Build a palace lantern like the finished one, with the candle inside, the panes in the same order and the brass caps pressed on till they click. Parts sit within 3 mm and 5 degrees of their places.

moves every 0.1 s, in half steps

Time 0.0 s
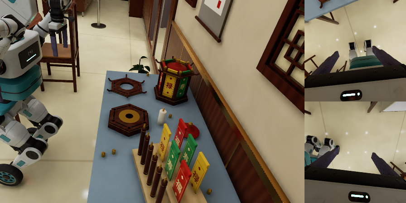C535 R366640405500600500492500400128e362587479 L382641554500600500492500400128e367587626

hold
R500496500 L500496500
R500488500e500488500 L500488500e500488500
R500478500e500476500 L500478500e500476500
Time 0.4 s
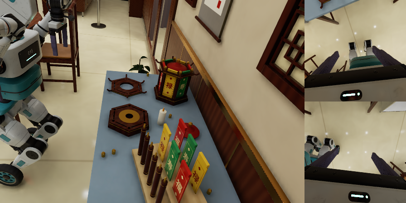C535 R367638405500600500492500400128e362586479 L382639554500600500492500400128e367586626

R500468500e500466500 L500468500e500466500
R500458500e499460498 L500458500e500462500
R500448500e498458497 L500448500e499458498
R500452500e499458498 L500454500e499458498
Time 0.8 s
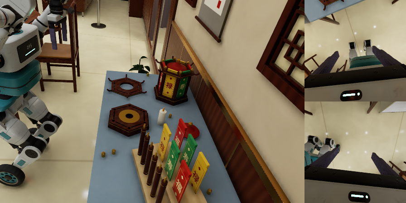C535 R367629405500600500492500400128e362578478 L382631554500600500492500400128e367578626

R500458500e500458500 L500458500e500458500
R500460500e500458500 L500458500e500458500
R500458500e500460500 L500458500e500460500
R500462500e500460500 L500462500e500460500
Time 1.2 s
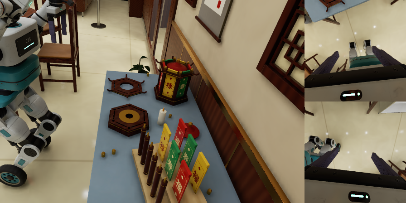C535 R367620405500600500492500400128e361568478 L382621554500600500492500400128e367569626

R500462500e500460500 L500462500e500460500
R500462500e501460502 L500462500e500460500
R500460500e501460502 L500462500e500460500
R500460500e500460500 L500460500e500460500
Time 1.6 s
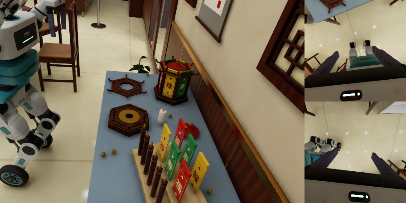C535 R367611405500600500492500400128e361559478 L382613554500600500492500400128e366560626

R500460500e500460500 L500460500e500460500
R500458500e500460500 L500458500e500460500
R500462500e500460500 L500462500e500460500
R500462500e500460500 L500460500e500460500
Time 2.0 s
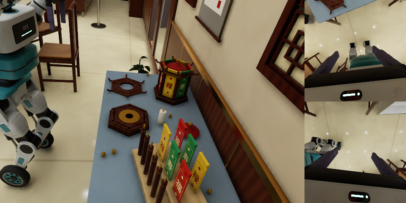C535 R367601405500600500492500400128e361551478 L382603554500600500492500400128e366551626

R500462500e500460500 L500460500e500460500
R500460500e501460502 L500462500e500460500
R500466500e501460502 L500468500e501462502
R500476500e504466502 L500476500e504466502
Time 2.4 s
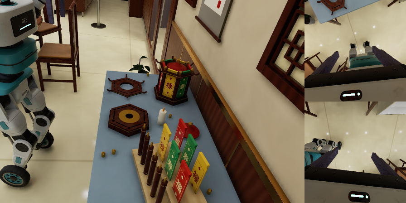C535 R366594405500600500492500400128e362542478 L382596554500600500492500400128e367542626

R500488500e504482502 L500488500e501482502
hold
R500500500
hold
hold
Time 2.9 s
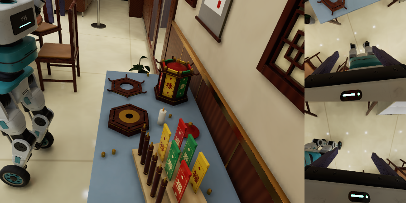C535 R366593405500600500492500400128e362540479 L382594554500600500492500400128e367540626

hold
B503500498
B511500492
B523500483
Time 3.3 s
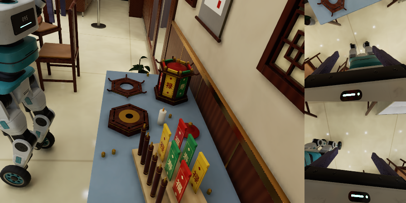C535 R367592404500600500491500400128e363540478 L384594552500600500491500400128e369540626

B534499474
R503502498 B544499467
B551498462
L502500499 B558498457
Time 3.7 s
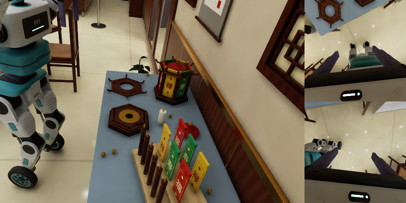C535 R371593396500600500480500402128e374540471 L405594542500600500480500402128e395540617

B562497454
B565497451
B565497451
L499500498 B564497452
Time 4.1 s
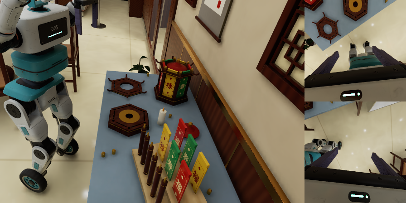C535 R377593383500600500466500406128e391540457 L432594522500600500466500406128e432540599

B561497454
B555498458
B548498464
B539499471
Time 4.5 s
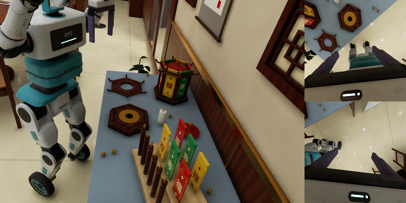C535 R380593372500600500455500411128e403540443 L451594504500600500455500411128e462540578

B529499478
R498498501 B519500485
R498498501 L498498504 B509500494
B506500508
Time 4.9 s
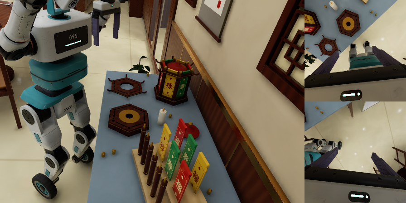C535 R381593368500600500452500413128e407540438 L457594498500600500452500412128e473540570

R499498503 B513500525
B524501542
R511502498 B533502554
R511502498 L507502500 B537502562
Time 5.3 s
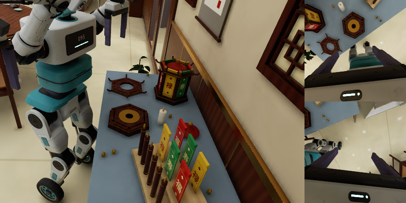C535 R412593365500600500464500407128e425540437 L470594503500600500464500407128e475540576

B538502563
B534502557
B527501546
B517501530
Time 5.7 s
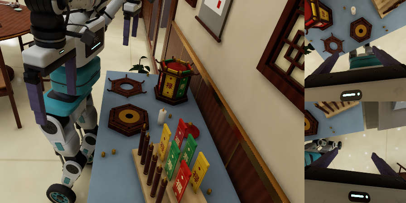C535 R450593366499600500479500402128e453540439 L484594512500600500480500402128e478540585

R493498500 B507500513
R490498499 L495498499
hold
hold
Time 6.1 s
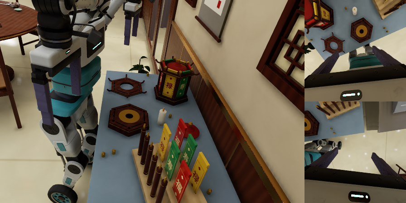C535 R451593366500600500480500402128e456540440 L484594512500600500481500402128e478540586

hold
hold
hold
hold
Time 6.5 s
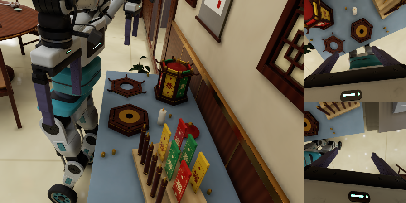C535 R451593366500600500480500402128e456540440 L484594512500600500481500402128e478540586

L519526493500500500460
L539554488500498500460
L552574483500498500460
L559584478500498500500e535528481
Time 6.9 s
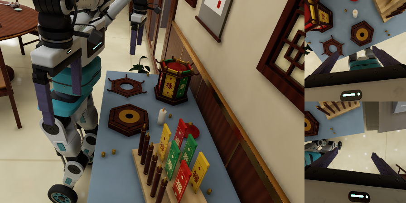C535 R452593366500600500480500402128e456540440 L493607510500600500482500402120e484544584

L563588476500496500500e535528477
L566588477499496498460e537532476
L566590477499496498474e537538476
L564590478499494498500e536540471
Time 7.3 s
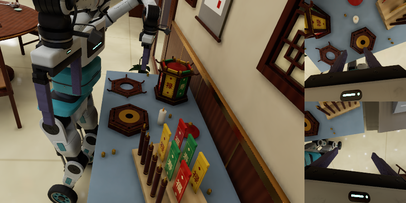C535 R452593366500600500480500402128e456540440 L507626505499600500485500401062e492551579

L564588478499494498500e535542470
L563588476499496498500e533544466
L563588476499496498500e531548463
L566588477499496498500e530552464
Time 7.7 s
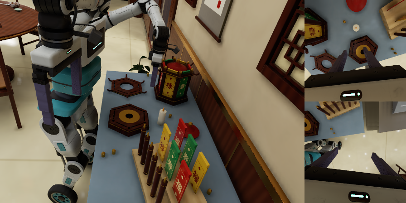C535 R451593366500600500480500402128e456540440 L521646500499600501488501401062e499561571

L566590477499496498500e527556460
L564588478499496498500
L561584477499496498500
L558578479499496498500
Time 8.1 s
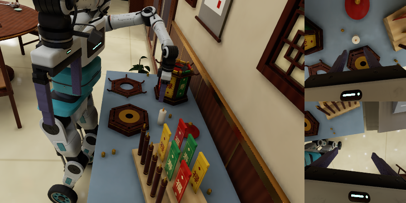C535 R451593366500600500480500402128e456540440 L535665495499600501491501400062e505575562

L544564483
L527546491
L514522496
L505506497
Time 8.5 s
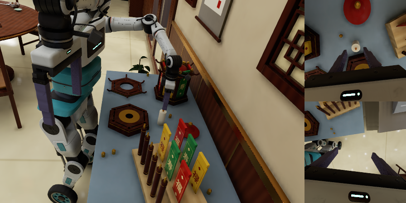C535 R451593366500600500480500402128e456540440 L540674494500600500492500400062e507583557

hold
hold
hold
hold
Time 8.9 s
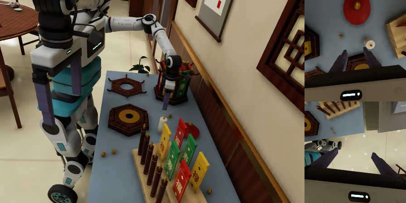C535 R451593366500600500480500402128e456540440 L540674493500600500492500400062e507583557

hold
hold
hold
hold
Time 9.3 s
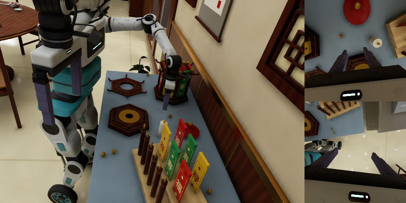C535 R451593366500600500480500402128e456540440 L540674493500600500492500400062e507583557

hold
L500492472
L500484442
L498484427
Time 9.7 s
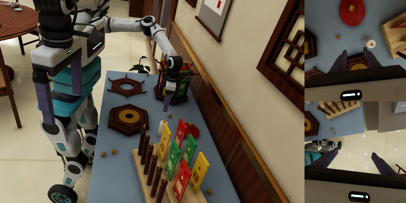C535 R451593366500600500480500402128e456540440 L541671485500600500492500400062e506585551

L499488428
L500506449
L500522469
L501520486
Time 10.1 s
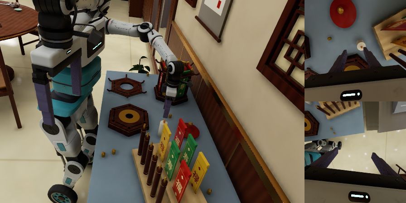C535 R451593366500600500480500402128e456540440 L540673476500600500492500400062e503590539

hold
hold
hold
L502490496499508491500
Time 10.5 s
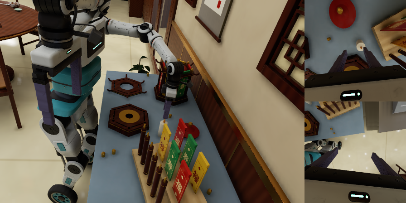C535 R451593366500600500480500402128e456540440 L540674475500600500492500400062e503590538

L504480491498516485500
L503480486497518483500e496464509
L500488481496518481500
L500498477496518481500
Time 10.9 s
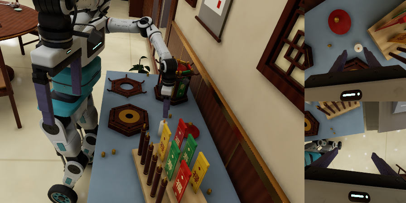C535 R451593366500600500480500402128e456540440 L541670472513599497479500402062e502584540

L501508478495516484500
L501514483496514486500
L503514489496514486500
hold
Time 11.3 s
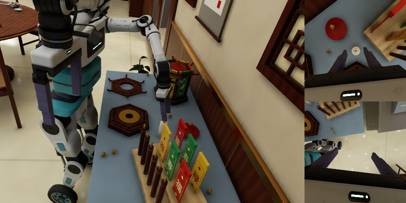C535 R451593366500600500480500402128e456540440 L541673468524597492467501406062e502582540

hold
L500500500498500501500
hold
hold
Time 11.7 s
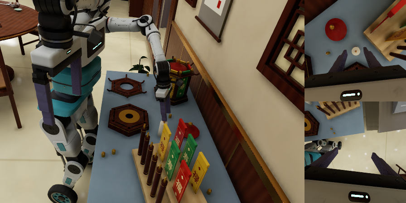C535 R451593366500600500480500402128e456540440 L541673468524597491467500406062e502582541

L500532500
L500564500501500497500
L500580500e508556493
L502576499
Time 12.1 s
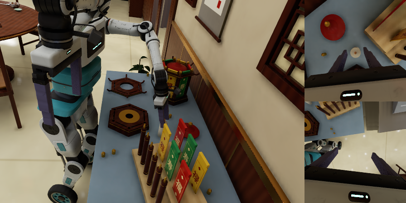C535 R451593366500600500480500402128e456540440 L541686468525596492467500406062e503589539

L500560500
L499540498
L499520498
hold
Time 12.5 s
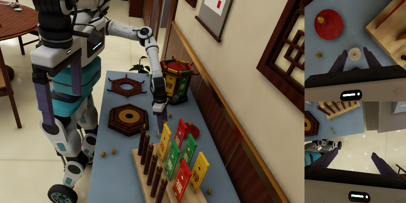C535 R451593366500600500480500402128e456540440 L541694468525596492467501406062e503596538

hold
hold
L501500502500500500471
hold
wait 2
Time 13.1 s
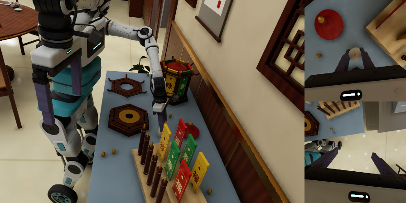C535 R451593366500600500480500402128e456540440 L542694468525596492467500406039e503596538

hold
hold
L496484500500500500493
L490456503500500500504
L478438511
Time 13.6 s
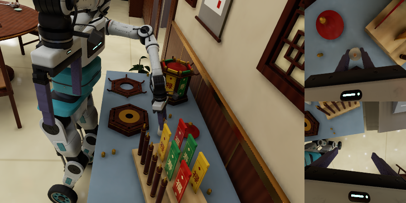C535 R452593366500600500480500402128e456540440 L541689469526596491467500406039e503592539

L460440519500502500500
L440456529500504500500
L419472539501506502500
L406482545501508502500
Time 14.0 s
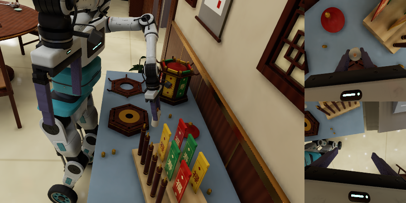C535 R452593366500600500480500402128e456540440 L528679475526596490464500407039e504579547

L402486547501508502500e491448528
L402488547501508502500e488450523
L405488548501506502500e487456522
L414498542501506502500e488470512
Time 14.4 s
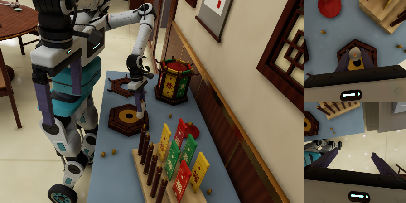C535 R451593366500600500480500402128e456540440 L509677483525596489459500409039e501568553

L427512534
L447524525501502502500
L470532516
L485526507
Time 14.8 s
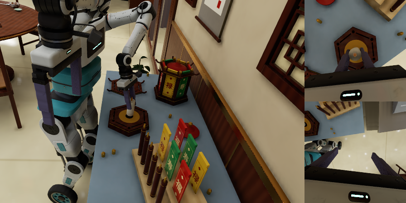C535 R451593366500600500480500402128e456540440 L495680490524596489457500410039e500568552

L496512500500502500500
hold
hold
hold
L500500500
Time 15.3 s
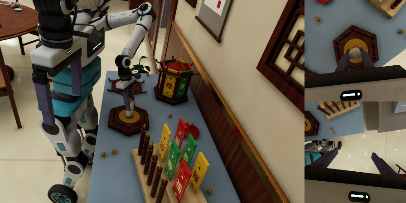C535 R451593366500600500480500402128e456540440 L494682490524596488456500410039e501569551

L501504502
L501506502
L501508502
L500510500
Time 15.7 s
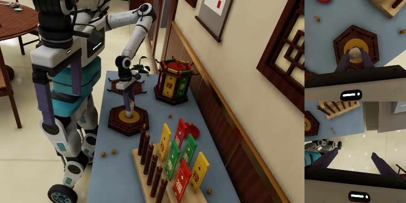C535 R451593366500600500480500402128e456540440 L494684491524596488456500410039e501570551

L500510500
L500510500
L500510500
L500510500
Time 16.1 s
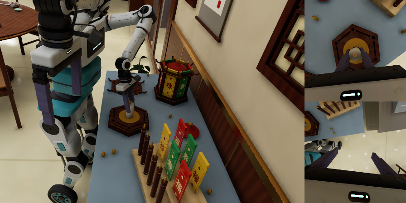C535 R451593366500600500480500402128e456540440 L494686491524596488456500410039e501571550

L500510500
L500510500
L500512500
L500508500
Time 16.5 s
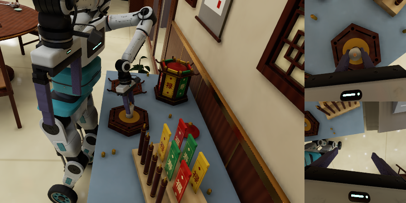C535 R451593366500600500480500402128e456540440 L494689491524596488456500410039e502573549

hold
L500500500
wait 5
L498500501501500502516
hold
hold
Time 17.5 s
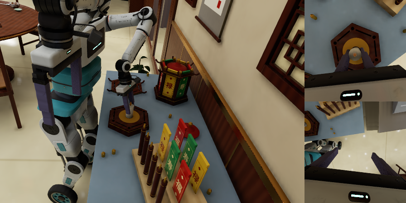C535 R451593366500600500480500402128e456540440 L494689491524597489456500410039e502573549

hold
hold
hold
L502486499
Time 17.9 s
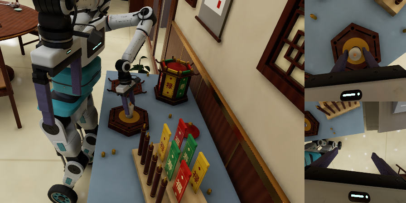C535 R451593366500600500480500402128e456540440 L494689491524597489456500410055e502573549

L502454499499500498500
L500424500
L500404500
L502406508
